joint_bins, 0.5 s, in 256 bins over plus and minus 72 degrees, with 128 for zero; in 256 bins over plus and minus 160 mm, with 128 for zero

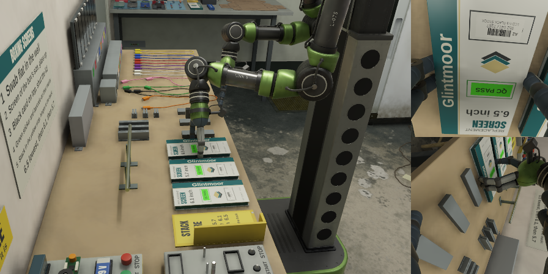R joints -4 -33 126 19 -82 -62, 317 -59 911, 36 80 -47, 19 43 88, 126, tips 0 -75 146, 12 75 146, -12 74 147. L joints -21 -3 96 -39 -106 -76, 422 163 818, 0 0 -100, 1 100 0, 89, tips 0 56 145, 12 -50 147, -12 -50 147. Torso joints 692. Base. Camera 590 1213 1463, -15 -85 -50, -99 15 5

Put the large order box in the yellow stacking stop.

128 128 128 128 128 128 255 128 128 128 128 128 128 128 128 128 136 127 137 126 127 116 150 128 128 128 128 128 128 128 128 128 128 128 128 128
